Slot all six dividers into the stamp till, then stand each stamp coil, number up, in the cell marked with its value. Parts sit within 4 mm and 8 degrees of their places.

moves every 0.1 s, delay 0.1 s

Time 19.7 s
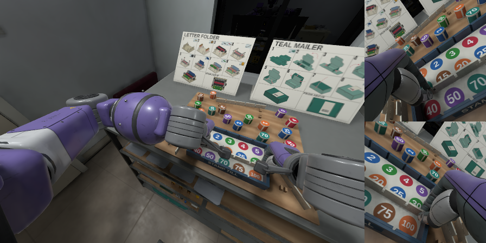C545 R562590291503600507545492589000t515540624i517554625m506545563r490542556e615531228 L519590313503600507456508410000t515460624i517446625m506455564r489458556e437557314

hold
hold
Rt501507498i501493497 Lt501493498i501508497m500500499r500499500
R500501500t500502499i500498499e499498501 L500501500t500498499i500503499r500499500
Rt500499500i500501500e499498501 Lt500501500i500499500m500500501r500501500
R500500500t500499500i500501500 L500500500t500501500m500500501r500501500
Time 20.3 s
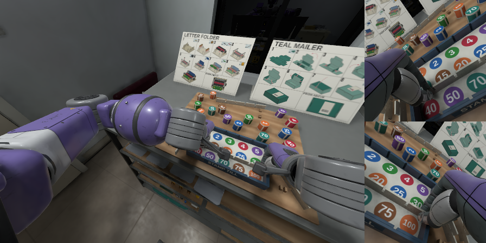C545 R562591291503600507545492589000t515539624i516555625m506545563r490542556e615532229 L519591313503600507456508411000t515461624i516446625m506455563r489457556e437558314

R500493500t500498500i500502500 L500493500t500502500i500498500
R500483500t500498500i500502500 L500485500t500502500i500498500
R501477500t500494500i499506500m500500502r500499502 L500479500t500506500i499494500m500501501r500500502
R501477503i499506500r500499505 L501477502t500506500i499493500m500502504r500501505
R504485511500499500500t500495500m500499507r500498506e501489499 L503484508t500505500m500500503r500501506
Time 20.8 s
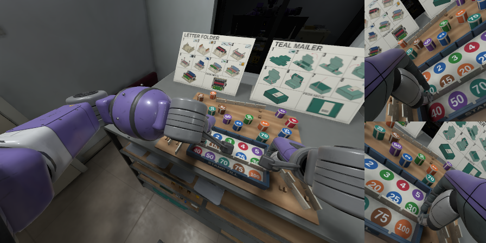C545 R563583291503600507545492589004t515533624i516560625m506545564r490542558e615527228 L519583313503600507456508411004t515467624i516440625m506456566r489458558e438554316

R509494522501498500500i499503500m500499504r500499506e499493501 L507492516501498500500m500500503r500501506
R514499534501497500500m500499507r500499505e498499505 L512498527501497500500m500502504r501501505
R518500544501496499500m500500505e496500509 L516499537501497499500t500501500m500502504r501501504e506495503
R520500548501496499500m500500505r500500502e495501513 L517501543501497499500m500501503e507496502
R520498549502497499500e493499515 L518499545502497499500m500500502r500500501e510494502
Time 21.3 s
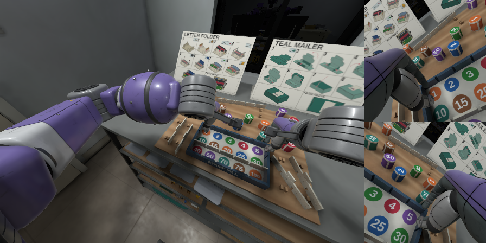C545 R569580308504600508540491591008t515531624i515564625m506543572r490540565e614525230 L524580326503600508460509409007t515469624i515437625m506458571r490460565e440552317

R520501548502497500500e492502518 L519501544502497499500m500499502e514497503
R520501548502497500500e491503519 L519499545502497499500e516497503
R520500548502497499500e489503521 L519500545502496499500e518498502
R519500549502497499500e487503523 L519500545502496499500m500499501e520497502
R520500549502496499500e484504525 L519500545502497499500e522496502
